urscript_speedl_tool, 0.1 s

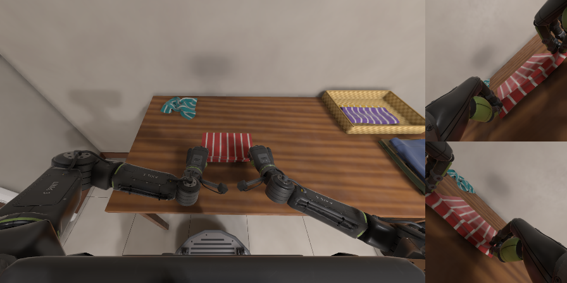R 164 555 349, 1 87 48, -15 -48 87, 0, tips 16 39 125, 23 51 126, 4 50 125, -13 47 122, -28 49 109. L -38 553 344, 1 87 50, -17 49 -86, 0, tips 12 -40 124, 20 -46 124, 4 -50 127, -13 -47 121, -28 -49 109. Base. Head 0 52. Camera 1354, 0 79 62, 100 0 0

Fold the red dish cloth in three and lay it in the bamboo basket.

speedl(in_tool([0.004, 0.000, 0.010, -0.09, 0.00, 0.01]), a=5) # right
rq_move(255) # right
set_thumb([0.000, 0.000, 0.000]) # right
set_index([0.000, 0.000, 0.000]) # right
set_middle([0.000, 0.000, 0.000]) # right
set_ring([0.000, 0.000, 0.000]) # right
set_little([0.000, 0.000, 0.000]) # right
speedl(in_tool([0.000, 0.000, 0.000, 0.00, 0.00, 0.00]), a=5) # left
rq_move(255) # left
set_thumb([0.000, 0.000, 0.000]) # left
set_index([0.000, 0.000, 0.000]) # left
set_middle([0.000, 0.000, 0.000]) # left
set_ring([0.000, 0.000, 0.000]) # left
set_little([0.000, 0.000, 0.000]) # left
set_base([0.000, 0.000, 0.00])
set_head([0.00, 0.00])
